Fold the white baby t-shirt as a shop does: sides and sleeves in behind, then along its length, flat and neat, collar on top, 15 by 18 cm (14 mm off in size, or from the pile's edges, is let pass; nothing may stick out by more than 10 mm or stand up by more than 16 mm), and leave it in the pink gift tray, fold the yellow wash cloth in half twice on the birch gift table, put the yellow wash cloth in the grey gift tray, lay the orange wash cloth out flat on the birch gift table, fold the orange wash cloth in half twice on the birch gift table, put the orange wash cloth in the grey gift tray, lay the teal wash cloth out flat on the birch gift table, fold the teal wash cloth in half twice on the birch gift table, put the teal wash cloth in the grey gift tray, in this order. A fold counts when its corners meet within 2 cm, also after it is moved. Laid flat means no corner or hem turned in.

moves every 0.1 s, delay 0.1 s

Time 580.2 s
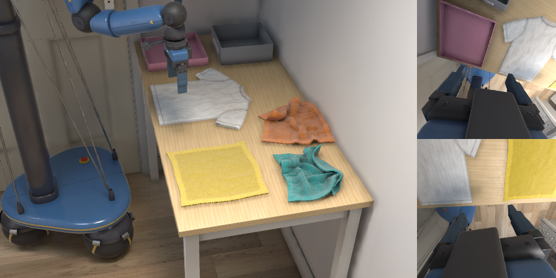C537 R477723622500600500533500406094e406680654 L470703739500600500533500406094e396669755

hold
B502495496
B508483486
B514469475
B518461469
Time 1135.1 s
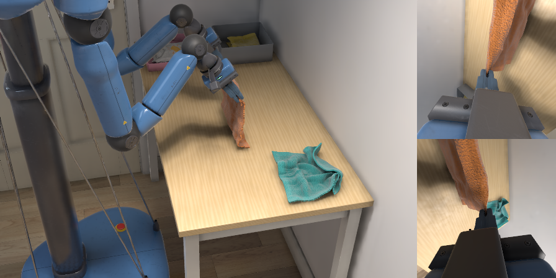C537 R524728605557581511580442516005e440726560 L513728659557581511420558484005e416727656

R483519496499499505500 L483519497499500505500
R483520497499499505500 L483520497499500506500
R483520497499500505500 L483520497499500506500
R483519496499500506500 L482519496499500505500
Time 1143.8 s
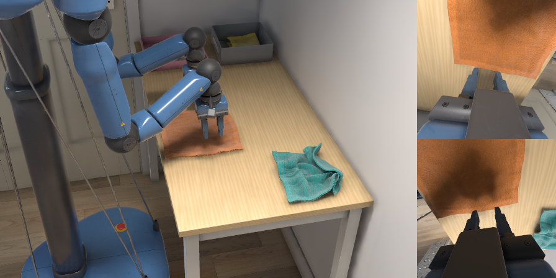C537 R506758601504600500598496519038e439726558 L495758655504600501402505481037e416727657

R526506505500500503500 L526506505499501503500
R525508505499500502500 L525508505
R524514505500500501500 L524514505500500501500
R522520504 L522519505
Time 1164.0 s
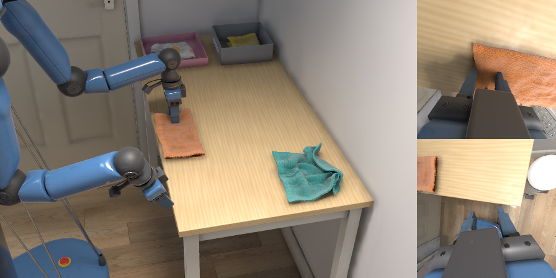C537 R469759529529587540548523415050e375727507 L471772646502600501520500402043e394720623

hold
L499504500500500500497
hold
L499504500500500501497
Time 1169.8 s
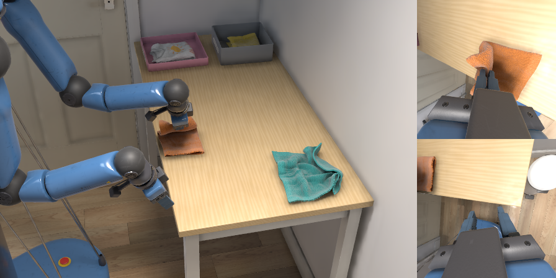C537 R469759529529587540548523415050e375727507 L477759614498586551519551416007e400717603

L502511489505500503500
L502510489505500503500
L502510490505499503500
L502510491504499503500
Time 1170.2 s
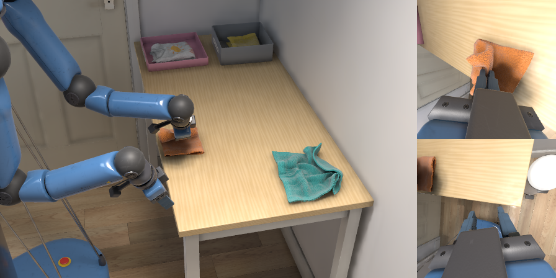C537 R469759529529587540548523415050e375727507 L478764609494581558517559421007e405714599

L501509493503499503500
L501508494503499502500
L501507494503500502500
L500505496
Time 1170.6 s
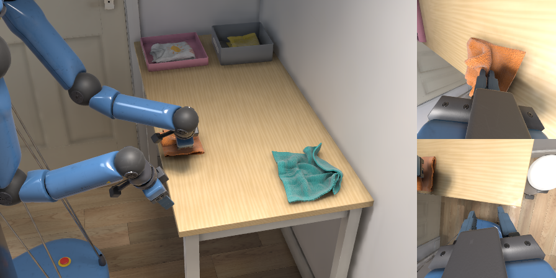C537 R469759529529587540548523415050e375727507 L479768606489577563516564425007e410709595

hold
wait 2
L500500500500500500521
hold
hold
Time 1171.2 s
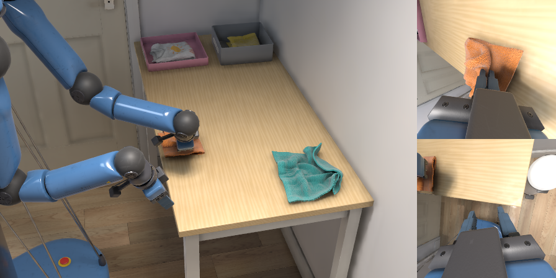C537 R469759529529587540548523415050e375727507 L479768605489577563515564425007e411709594

hold
hold
hold
hold
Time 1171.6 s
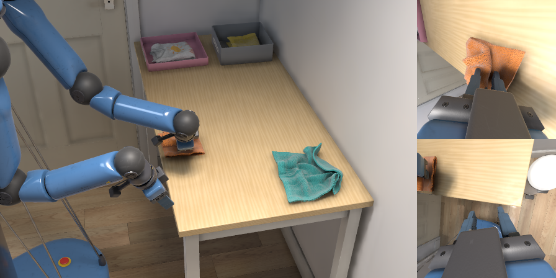C537 R469759529529587540548523415050e375727507 L479768605489577563515564425028e411709594

hold
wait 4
L500498499
L500494496
L501492492499500500500
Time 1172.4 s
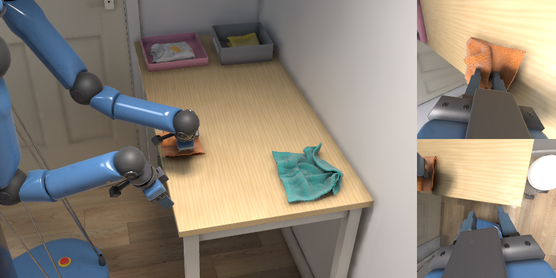C537 R469759529529587540548523415050e375727507 L479767605489577563515564425028e411709594

L503491488497500499500
L504489485496500499500
L503487483495500499500
L503486485494500499500
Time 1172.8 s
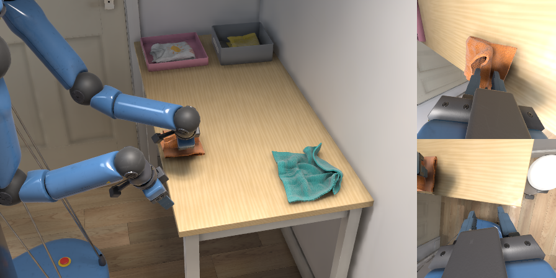C537 R469759529529587540548523415050e375727507 L480762598490580559516560421028e411708592

L502485490493500499500
L502483494493500499500
L500484498493499499500
L500487500494500499500
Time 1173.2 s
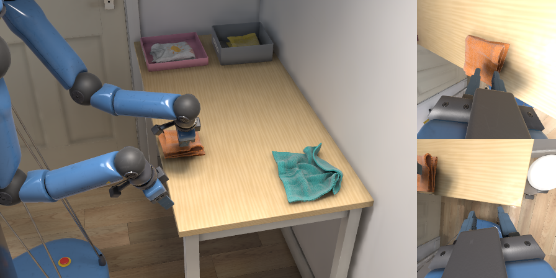C537 R470759529529587540548523415050e375727507 L481756595492585551517552416028e411709593

L500490500496500499500
hold
hold
L499500500500500500500
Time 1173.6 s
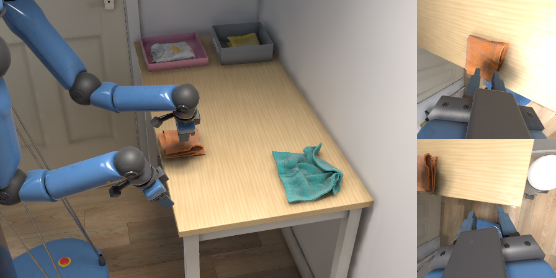C537 R469759529529587540548523415050e375727507 L481753595492588547518547414028e410709594

hold
hold
hold
hold
L501500502498500499500
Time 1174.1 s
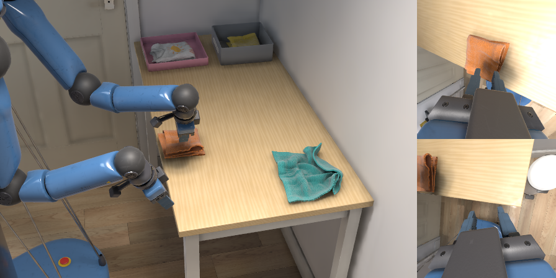C537 R469759529529587540548523415050e375727507 L480753595492588547518547414028e410710595

L501501505495500498500
L500503509493501497500
L500505511491501495500
L500508511490501494500
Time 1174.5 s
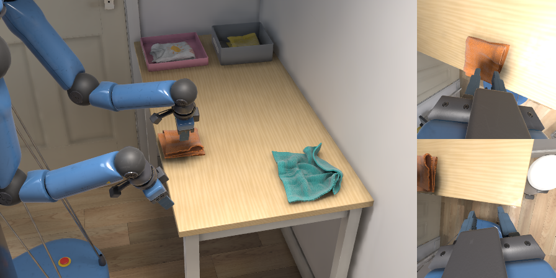C537 R470759529529587540548523415050e375727507 L481754598496592539519539410028e408711597

L500510511489501494500
L500512510488501494500
L500513509488501494500
L501515507489501495500
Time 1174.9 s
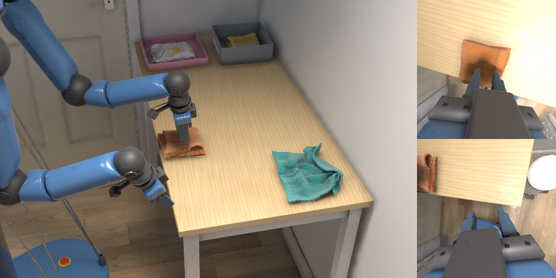C537 R469759529529587540548523415050e375727507 L481759602505597523520521404028e402716604

L501516506489501495500
L501516504490500496500
L500516503493500498500
L500514502495501499500
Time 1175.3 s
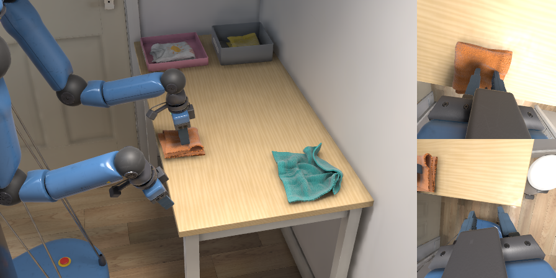C537 R469759529529587540548523415050e375727507 L481766605511599507520505402028e396719608

L500511501496501499500
L498505500
L496501499
L493501499
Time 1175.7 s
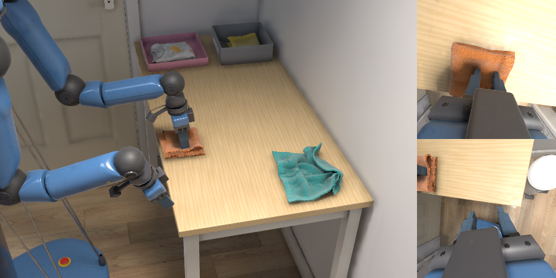C537 R469759529529587540548523415050e375727507 L481769605512599503519500402028e395720610

L491501498
L489501498
L488501498
L488500498
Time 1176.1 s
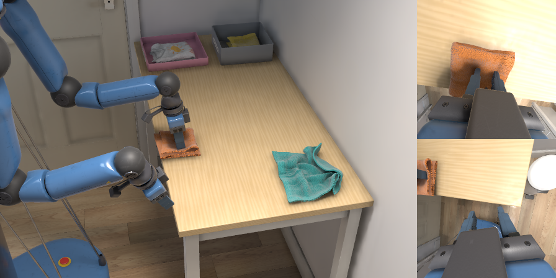C537 R469759529529587540548523415050e375727507 L477769604512599503519500402028e392721610

L488500498
L490501498
L491501498
L492501498
